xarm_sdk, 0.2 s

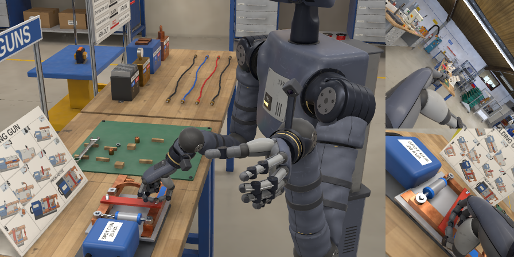R 423 -130 57, 1 0 -100, 96 -29 1, 5, tips 18 33 106, 19 60 108, 6 45 62, -10 43 56, -22 42 51. L 462 490 500, 100 8 3, 8 -99 -11, 96, tips 15 12 123, 21 -106 124, 4 -106 125, -13 -107 122, -28 -104 102. Base. Camera 737 1124 872, -30 -86 -41, -95 33 -1
right.set_servo_cartesian([422.7, -130.0, 57.4, 179.6, 0.0, 73.0])
right.set_gripper_position(47)
right.move_thumb(17.5, 32.6, 106.0)
right.move_index(18.6, 60.4, 107.7)
right.move_middle(6.4, 45.4, 62.4)
right.move_ring(-9.9, 43.3, 55.8)
right.move_little(-21.9, 42.3, 50.5)
left.set_servo_cartesian([462.4, 489.8, 500.0, -71.9, -83.6, -103.7])
left.set_gripper_position(850)
left.move_thumb(15.0, 12.0, 123.1)
left.move_index(21.1, -105.6, 124.2)
left.move_middle(4.0, -106.2, 125.3)
left.move_ring(-12.6, -106.9, 121.5)
left.move_little(-28.2, -104.4, 102.2)
base.move(0.0, 0.0, 0.0)

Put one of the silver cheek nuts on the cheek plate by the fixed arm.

right.set_servo_cartesian([422.2, -130.7, 57.3, 179.9, -0.1, 72.8])
right.set_gripper_position(0)
right.move_thumb(17.2, 37.4, 103.3)
right.move_index(20.0, 51.2, 102.9)
right.move_ring(-10.3, 42.6, 56.1)
right.move_little(-21.6, 42.3, 50.4)
left.set_servo_cartesian([461.8, 488.8, 500.8, -71.7, -83.5, -103.9])
base.move(0.0, -0.1, 0.0)
